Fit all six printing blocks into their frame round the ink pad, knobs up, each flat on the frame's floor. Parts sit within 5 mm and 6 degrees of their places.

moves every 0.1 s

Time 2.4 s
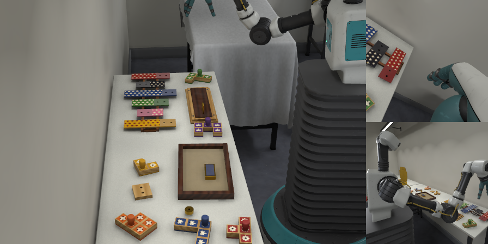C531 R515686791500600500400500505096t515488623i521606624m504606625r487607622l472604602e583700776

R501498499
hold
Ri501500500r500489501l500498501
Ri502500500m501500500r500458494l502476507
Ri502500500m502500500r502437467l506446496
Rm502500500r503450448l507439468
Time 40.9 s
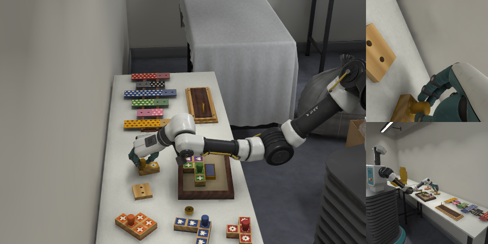C531 R462745595481587546403492475015t515530625i523559625m506560626r490541561l479539555e571724586

R502470500t500510497l500500498
R501458499
R503450498500496500500t500511497i499496499m500494497r500501498l500501498
R507449498500491500500t500513496i499495499m500493497r500501498
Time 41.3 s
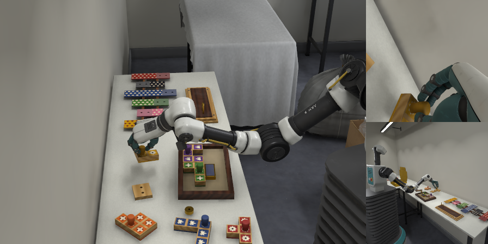C531 R462729594479587545404491473014t515530624i524559625m506560625r490541558l479540553e567721586

R510459499500486500500t500514496m500492497
R512478499500483500500i499494498r500501499l500501499
R513492499500481500500
R513497499500481500500r500501499l500501499
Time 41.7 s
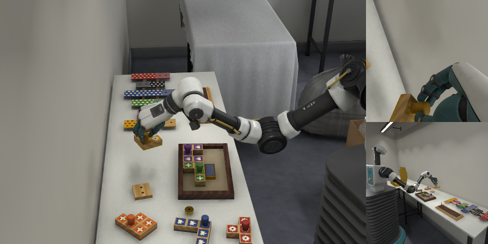C531 R466718594469586539413491451014t515530624i524559625m506560626r490542557l478541551e567720596

R513498498500481500500
R514498498500481500500
R515498499499480499500t499512497i499496499m500493497r499501499
R515498499499480499500t499514495i499495498m500492496
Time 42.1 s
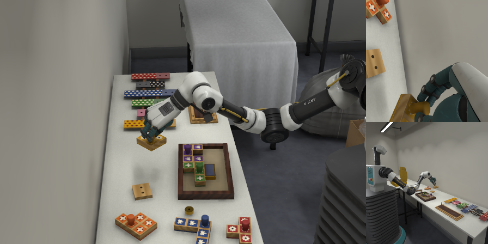C531 R471718593460586531428492431014t515530624i524558625m506560626r490542556l478542551e572719611

R515498499499481500500
R516498499500481500500
R516498499500481500500t500514496i499496499
R517498499499481500500
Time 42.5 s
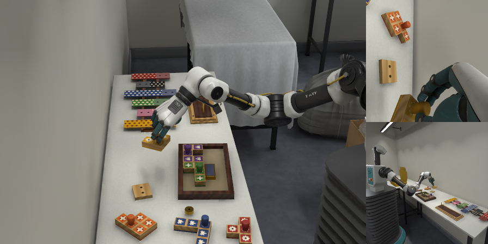C531 R478718592452586516455492411014t514530624i524558625m507560625r490543556l478542551e578713626

R518498499499480500500
R518498499500480500500
R519498499500481500500
R520498498499481499500
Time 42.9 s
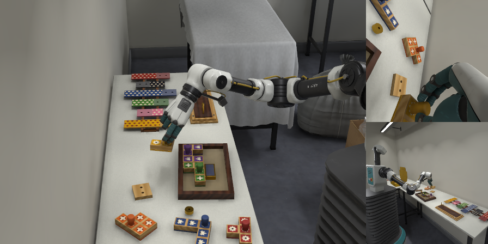C531 R484718591450586504479492403014t514530624i524558625m507560625r490543556l478542551e582703639

R520498498499481499500
R521498499500480500500
R522498499500480500500
R522498499500481499500
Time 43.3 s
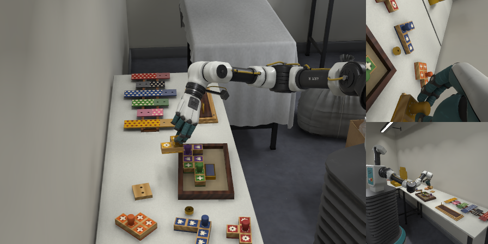C531 R494718590451586487512492401014t514530624i524558625m507560625r490543556l478542551e585693646

R523498499500481499500
R523498498500481500500
R524498498500480500500
R525498498500480499500
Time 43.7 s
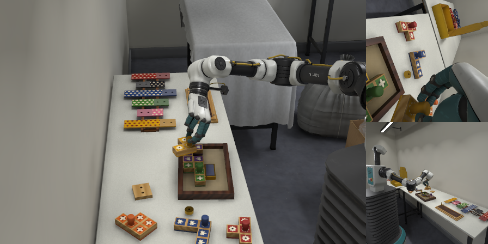C531 R504718588457587474540492409014t514530624i524558625m507560625r490543556l478542551e585689648

R525498498500480499500
R524498498500481500500
R523500498500482500500
R522504498500484499500
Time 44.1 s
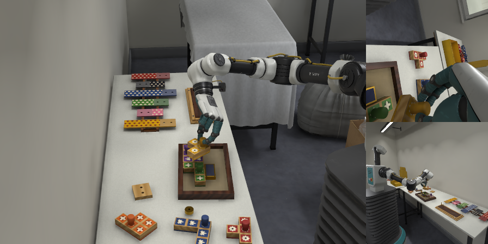C531 R513718587466587464562492422014t514530624i524558625m507560625r490543556l478542551e585688648

R516510499500488499500t501512497
R508518499t501511497i499497499m499493497
R502517499t501510498i499498499
R501508499
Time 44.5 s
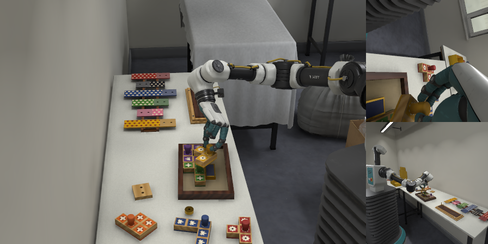C531 R518725587472587459572491431015t515530624i523559625m506560625r490543556l478542551e586692647

hold
Rt500510497i500497499m500494497
hold
B499499501
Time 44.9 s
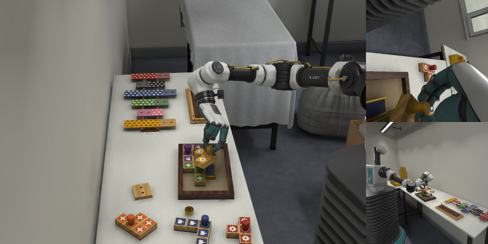C531 R518726587472587459572491431015t515530624i524559625m506560625r490543556l478542551e586693647

B497497503
B494494507
B491491511
B488488515
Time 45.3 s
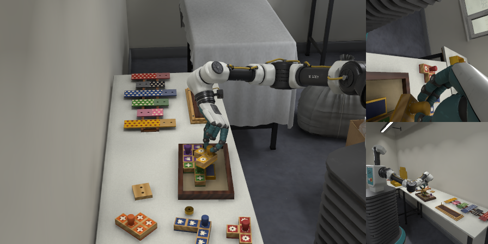C531 R518726587473587459573491432015t515530624i524559625m506560625r490543556l478542551e585692649

Rt499509497 B485485519
B482481522
B479479525
B477477528
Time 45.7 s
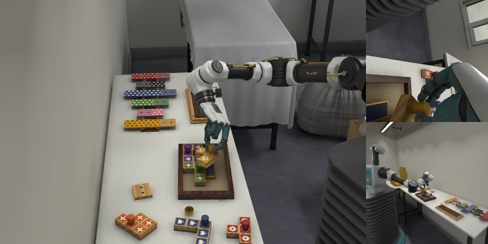C531 R520726588475587457577491437015t515529624i524559625m506560625r490543556l478542551e582692654

B475474531
B473472533
B472471535
B471469537
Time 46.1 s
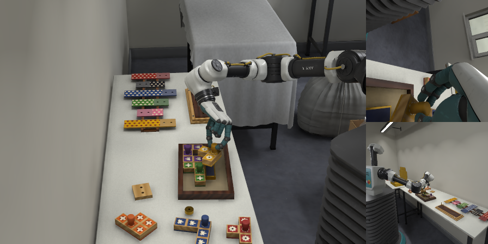C531 R522726591480587455583491445015t515529624i524559625m506560625r490543556l478542551e577692662

B469468538
B468467540
B468466540
B468466540
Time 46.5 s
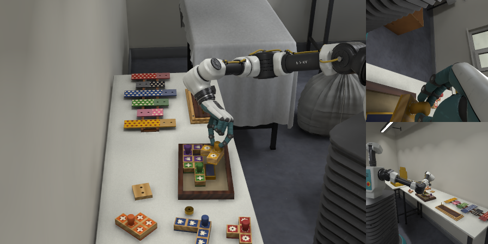C531 R525726593485587453589491456015t515529624i524559625m506560625r490543556l478542551e571692671

B467466541
B468467540
B468467539
B470468537
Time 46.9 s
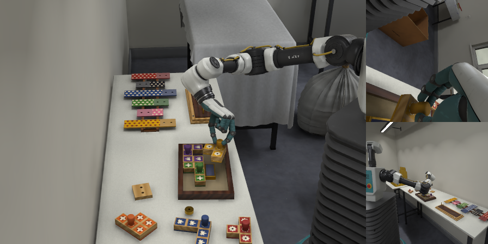C531 R527726597491587451594491467015t515529624i524559625m506560625r490543556l478542551e563693679

B471469536
B472471535
B474473532
B477476529
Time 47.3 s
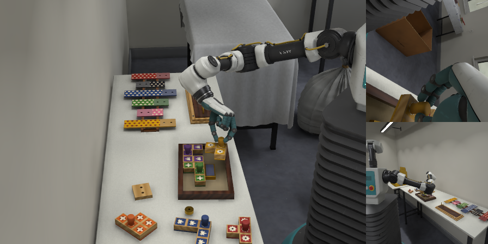C531 R528726599496587451597491476015t515529624i524559625m506560625r490543556l478542551e555693686

B479478527
B481480524
Rt498510498i500498500 B483483521
B486486517
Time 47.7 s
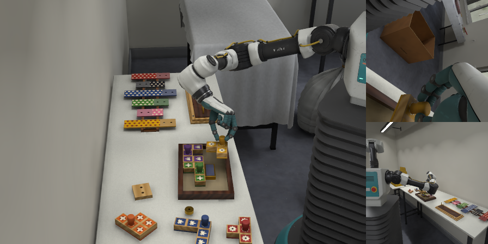C531 R529726602500587450598491485015t515529624i524559625m506560625r490543556l478542551e549693689

B489489513
B492492509
B495496506
hold
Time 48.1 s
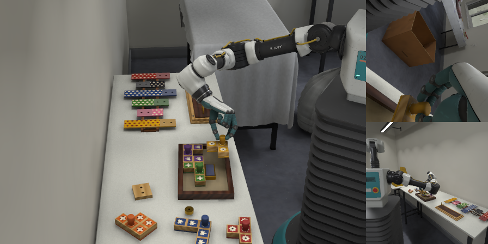C531 R529726603502587450599491488015t514530624i524559625m506560625r490543556l478542551e547693691

hold
hold
hold
hold
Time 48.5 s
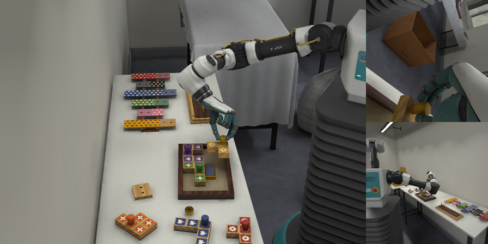C531 R529726602502587451599491488015t514530624i524559625m506560625r490543556l478542551e547693691

Rt501510497i499498499m500493497
hold
hold
hold
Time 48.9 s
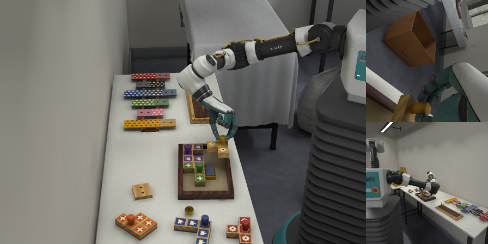C531 R529726602502587451599491488015t515530624i524559625m507560625r490543556l478542551e547692691

R498502505501499502500
R496507510503497503500
R497515509
R499520504501499501500
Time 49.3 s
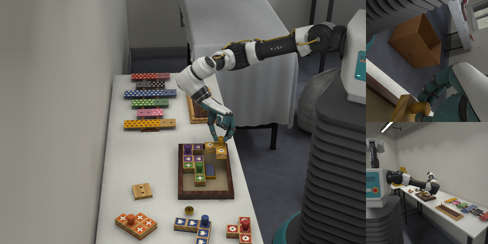C531 R528730605501588453599494491015t515530624i524559625m507560625r490543556l478542551e547693691

R500518502501500501500
R501511501
R502505500
hold
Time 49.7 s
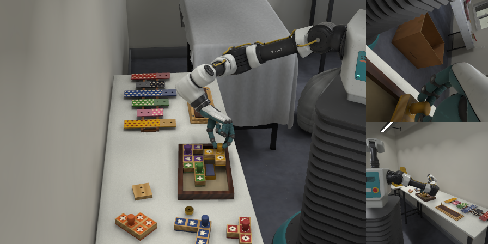C531 R527736606501589454599494491015t515530624i524559625m507560625r490543556l478542551e549697691

hold
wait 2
R501498500499499500500
hold
R501499500500499500500
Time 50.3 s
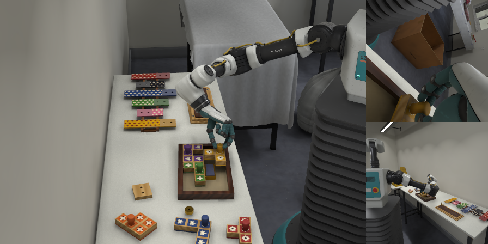C531 R527736606501588453599494491015t515530624i524559625m507560625r490543556l478542551e549697690

R501500500500499500500
R501502499
R501503500
R502503500
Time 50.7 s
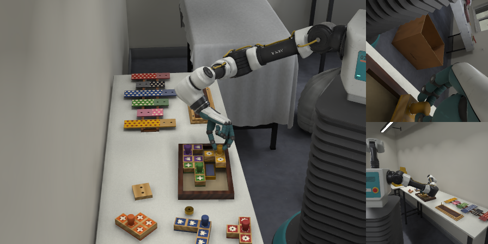C531 R527738605502588453600494492015t515530624i524559625m507560625r490543556l478542551e549699689

R502504501
R501504501
R501504500
R501504500
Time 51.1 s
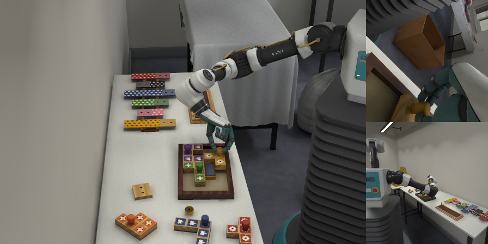C531 R527740606502588453600494492015t515530624i524559625m507560625r490543556l478542551e550701689

R501504500
R502504501
R502503501
hold
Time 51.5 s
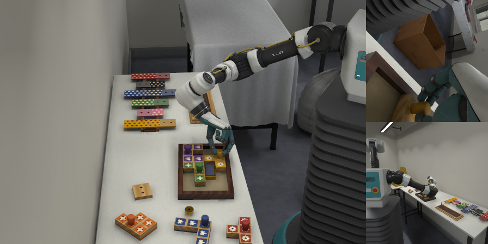C531 R527743606502588453600494492015t515530624i524559625m507560625r490543556l478542551e551702688

hold
R501498500t500509498m499493497
Rt500504499i500499500m499497499
Rt500499500i500501500m500501500
Rt500498500i500503500m501502500
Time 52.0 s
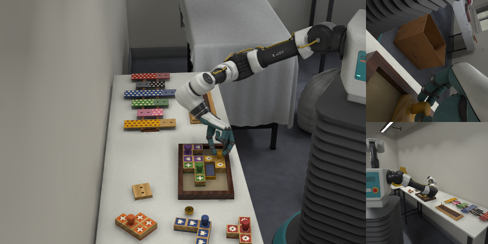C531 R527743605502588453600494492017t515528624i524560625m506561625r490543556l478542551e551702688

Rt500496500i500505500m501504500
Rt500491500i500511500m500512500r500498502l500499502
Rt500493500i500510500m500510500r500499504l500499503
Rt500497500r501497505l501497504
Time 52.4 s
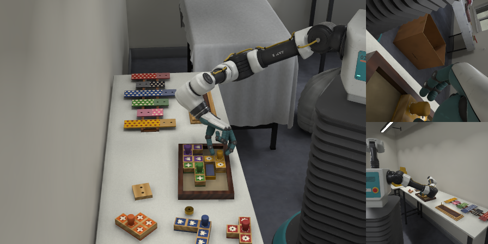C531 R527743605502588453600494492034t515521624i524569625m507571625r490541558l478541552e551702688

Rr500499506l501499505
Rm499500500
Rr500500504l501500503
R501491500l500500502
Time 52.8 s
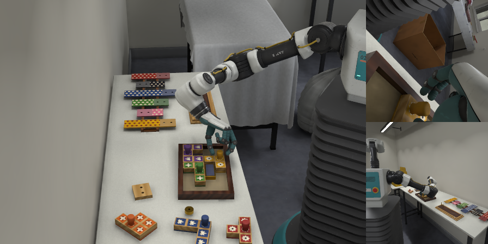C531 R527743605502588453600494492035t515521624i524572625m506572625r490540564l479539558e551702688

R501478500r500500502l500500502
R504471489500502500500
R508472473499505500500
R510480459499507500500i500501500
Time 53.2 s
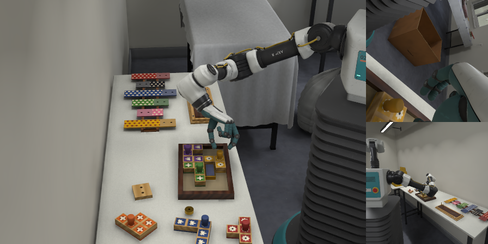C531 R529732598499588452599494488035t515521624i524572625m506572625r490540566l478539559e549701685

R511490451500508500500
R512496447500508499500
R513498447500509500500
R513498448499509500500
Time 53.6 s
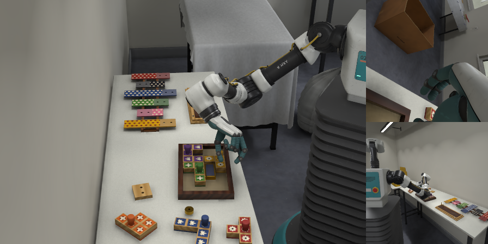C531 R533731575494588453597493475036t515521624i524573625m506572625r490540566l478539559e555715662

R513498449499509500500
R512498449500509500500
R512498448500509500500
R512498449499509501500
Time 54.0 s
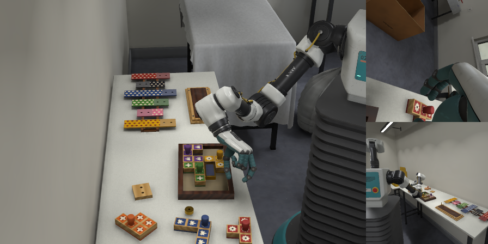C531 R537731552489588454592492463036t515521624i524573625m506572625r490540566l478539559e565720637

R512498449499509501500
R512498450499508500500
R511498453499508500500
R509500462499507501500
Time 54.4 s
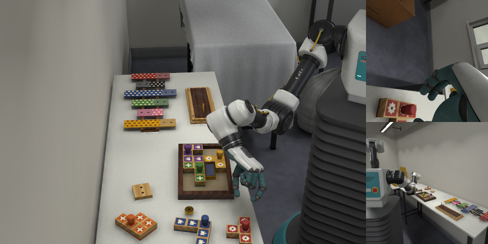C531 R541731530484588455587491452036t515521624i524573625m506572625r490540566l478539559e575717618

R507501473500505501500
R504501484500503501500
hold
hold
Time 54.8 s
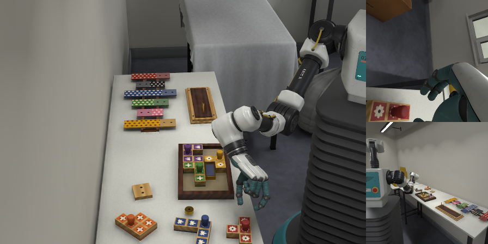C531 R542731525482588456586492449036t515521624i524573625m506572625r490540566l478539559e578714611

R501499501
hold
hold
R501500500
hold
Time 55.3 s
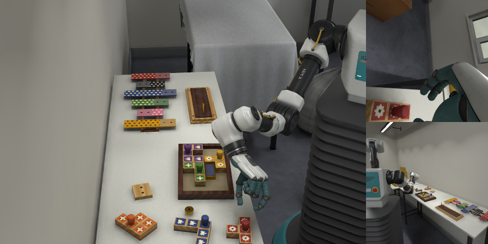C531 R542732524482588456586492449036t515521624i524573625m506572625r490540566l478539559e578714612

hold
R501499500
R498507495499501500500
R496516490
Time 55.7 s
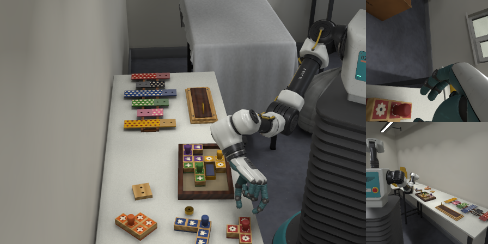C531 R541735523481588455585492448036t515521624i524573625m506572625r490540566l478539559e578714611

R497521491
R499521495500500500500
R500518499
R501514501
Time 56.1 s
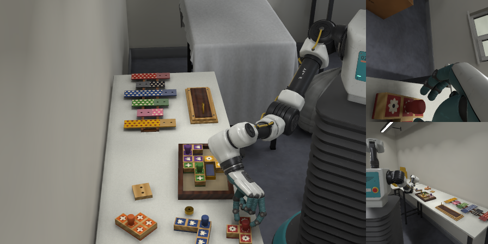C531 R540744521482588455585491448036t515521624i524573625m506572625r490540566l478539559e578713610

R501507501
hold
R501498500
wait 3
R502497501
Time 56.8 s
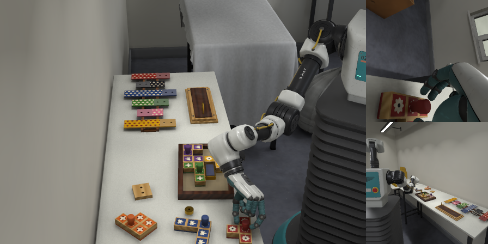C531 R540746521482588455585491448036t515521624i524573625m506572625r490540566l478539559e579713611

hold
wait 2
Rt500505500i500496500m500495500
hold
Rt500505500i500496500m500495500
